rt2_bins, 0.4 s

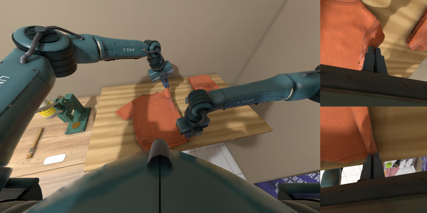R 324 -123 843, 2 -4 -100, 29 -96 5, 3. L 582 -35 913, 11 -33 -94, 27 -90 35, 4. Base. Head 0 49. Camera 107 0 1276, 66 0 -75, 0 -100 0

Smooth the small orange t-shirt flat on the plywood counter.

0 126 133 125 137 131 132 255 121 151 119 155 136 134 241 128 128 128 128 128
